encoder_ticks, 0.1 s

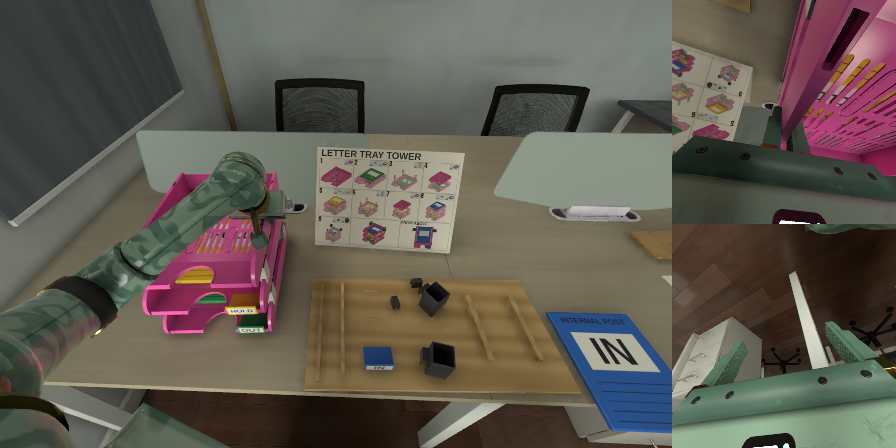R joints -45 -3 19 122 39 -59 -8, 169 -326 725, 41 0 -91, -2 100 -1, 110. L joints 34 43 -25 112 70 -120 92, 519 339 967, 46 19 -87, -37 93 1, 8. Torso joints 363. Base. Head 20 44. Camera 134 28 1404, 68 25 -69, 34 -94 0
1535,2017,2264,3441,2492,1378,1954,110,2440,2532,1758,3323,2844,685,3096,8,363,0,0,2048,2275,2548

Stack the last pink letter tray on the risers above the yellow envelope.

1535,2016,2264,3441,2492,1378,1955,110,2438,2530,1753,3320,2835,686,3094,0,363,0,0,2048,2275,2549
